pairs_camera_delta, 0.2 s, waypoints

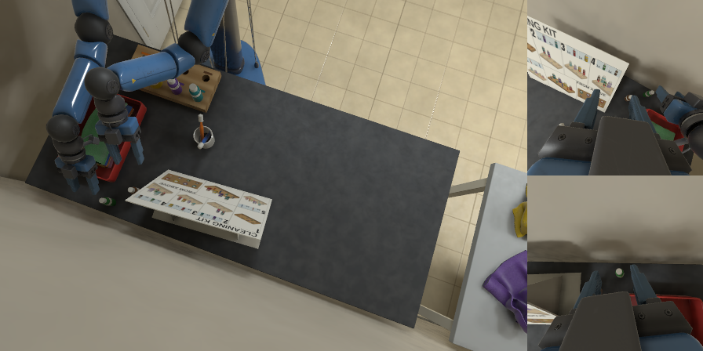R -571 40 993, -10 76 64, -99 -15 3, 54. L -384 -49 884, 0 77 64, -100 0 0, 54. Base. Camera 1188, 0 -18 -98

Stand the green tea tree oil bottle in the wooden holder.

R: position x=+0 y=+4 z=+20 rotation rx=+0.1 ry=+0.0 rz=+0.0 | L: position x=+0 y=+4 z=+20 | base forward=+0 left=+0 turn_left=+0.0
